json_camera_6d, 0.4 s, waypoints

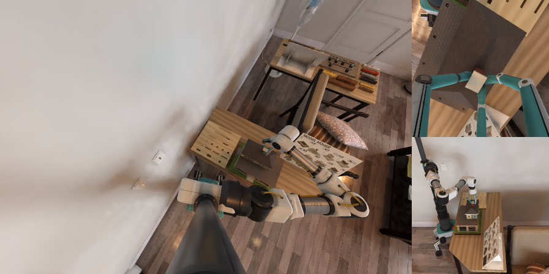R 432 90 997, -2 36 93, 51 -80 31, 13, tips 0 -23 198, 7 6 196, -5 6 196. Base. Camera 1212, -1 -36 -93
{"arm": {"position": [0.432, 0.090, 0.997], "rotation": [-0.861, -0.479, 0.168, 0.508, -0.802, 0.314], "gripper": 0.013, "thumb": [0.000, -0.023, 0.198], "index": [0.007, 0.006, 0.196], "middle": [-0.005, 0.006, 0.196]}, "base": [0.000, 0.000, 0.000]}

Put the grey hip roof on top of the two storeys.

{"arm": {"position": [0.433, 0.092, 1.006], "rotation": [-0.861, -0.478, 0.172, 0.508, -0.804, 0.310], "gripper": 0.014, "thumb": [0.000, 0.009, 0.186], "index": [0.004, -0.014, 0.191], "middle": [-0.004, -0.016, 0.191]}, "base": [0.000, 0.000, 0.000]}
